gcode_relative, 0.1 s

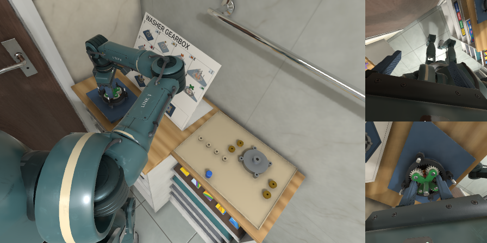R 520 -108 63, 1 0 -100, -100 4 -1, 44. L 240 243 453, 0 0 -100, 0 -100 0, 110. Base. Camera -56 -344 679, 57 -7 -82, -2 -100 8

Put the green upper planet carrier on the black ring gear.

T1 G91 G1 X0.0 Y0.0 Z0.0 A0.0 B0.0 C0.0 S51.8
